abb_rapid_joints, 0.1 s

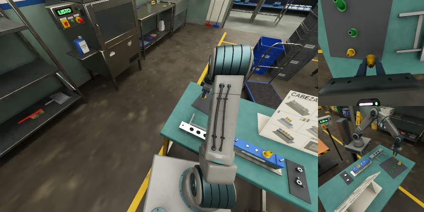R joints -7 38 -19 91 14 53 93, 615 -51 106, 0 0 -100, -94 33 0, 23. Torso joints 563. Base. Camera -1 164 688, 62 11 -78, 17 -98 0
MoveAbsJ [-7.4,37.9,-18.5,91.3,14.3,52.8,93.4], vmax, fine, tool0;
g_MoveTo 23.1;
Set_torso [562.7];
Set_base [0.0,0.0,0.0];

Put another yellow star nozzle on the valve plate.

MoveAbsJ [-5.0,32.2,-19.6,99.1,13.4,51.0,89.2], vmax, fine, tool0;
g_MoveTo 17.1;
